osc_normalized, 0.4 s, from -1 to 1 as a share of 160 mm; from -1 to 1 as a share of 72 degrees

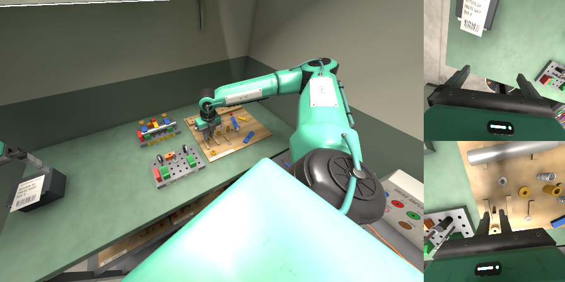R 502 -352 923, 1 0 -100, -20 -98 0, 22. L 566 238 1093, 0 0 -100, 0 -100 0, 110. Base. Head -40 48. Camera 116 -51 1439, 51 -43 -75, -64 -77 0

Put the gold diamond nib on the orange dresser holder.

[-0.002, -0.001, -0.108, 0.000, 0.000, 0.000, 0.60, 0.000, 0.000, 0.000, 0.000, 0.000, 0.000, -1.00, 0.000, 0.000, 0.000, 0.000, 0.000]
